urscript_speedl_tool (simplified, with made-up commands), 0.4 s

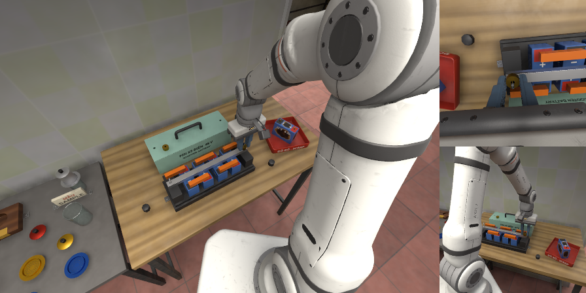R 82 551 428, 0 100 0, -87 0 -50, 21. Base. Head 8 53. Camera 1410, 0 79 61, 100 0 0

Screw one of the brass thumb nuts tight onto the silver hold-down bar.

speedl(in_tool([0.000, 0.001, 0.000, -0.01, 0.01, 0.07]), a=5)
rq_move(254)
set_base([0.000, 0.000, 0.000])
set_head([0.00, 0.00])
